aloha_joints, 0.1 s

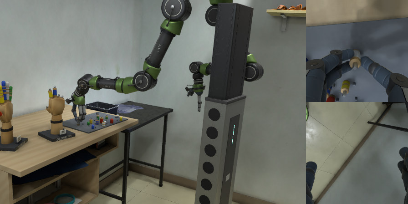R joints -1 -45 139 0 -107 36, 208 -269 134, 33 -37 -87, 76 -43 48, 126, tips 0 -75 146, 12 74 147, -12 74 147. L joints 17 15 73 17 -51 153, 607 354 45, 0 0 -100, 100 -7 0, 9, tips 0 13 146, 12 -13 147, -12 -13 148. Torso joints 827. Base. Camera -730 1457 552, 58 -79 -22, -79 -60 7
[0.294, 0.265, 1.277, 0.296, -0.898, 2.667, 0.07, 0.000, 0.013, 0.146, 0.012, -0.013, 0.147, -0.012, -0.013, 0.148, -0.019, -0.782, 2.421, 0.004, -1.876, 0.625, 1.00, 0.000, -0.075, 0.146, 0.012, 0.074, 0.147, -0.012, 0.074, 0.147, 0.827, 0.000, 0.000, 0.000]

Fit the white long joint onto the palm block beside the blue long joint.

[0.294, 0.264, 1.291, 0.293, -0.911, 2.672, 0.00, 0.000, 0.005, 0.142, 0.012, -0.008, 0.144, -0.012, -0.007, 0.144, -0.020, -0.782, 2.421, 0.004, -1.876, 0.625, 1.00, 0.000, -0.075, 0.146, 0.012, 0.074, 0.147, -0.012, 0.074, 0.147, 0.827, 0.000, 0.000, 0.000]
